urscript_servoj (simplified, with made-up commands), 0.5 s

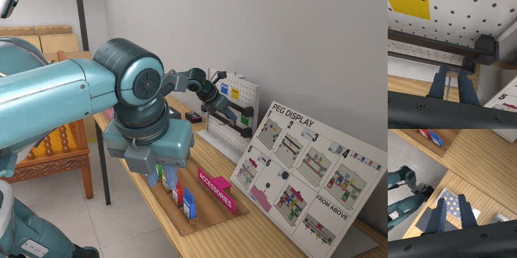R joints 55 112 -39 128 -56 75 -30, 306 -354 308, 25 34 -91, 79 -61 -1, 22. L joints 69 22 -65 68 34 -68 -130, 711 161 174, 69 6 -72, 9 -100 0, 21. Torso joints 367. Base. Camera 196 -765 574, 34 85 -39, 93 -37 0
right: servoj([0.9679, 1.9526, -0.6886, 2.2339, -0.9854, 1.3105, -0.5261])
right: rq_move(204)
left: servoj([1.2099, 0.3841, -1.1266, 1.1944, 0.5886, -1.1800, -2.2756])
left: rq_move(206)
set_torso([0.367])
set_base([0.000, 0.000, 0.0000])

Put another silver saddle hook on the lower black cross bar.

right: servoj([0.9680, 1.9526, -0.6895, 2.2331, -0.9848, 1.3103, -0.5274])
left: servoj([1.2246, 0.3533, -1.1268, 1.1146, 0.5992, -1.1493, -2.3107])
left: rq_move(255)
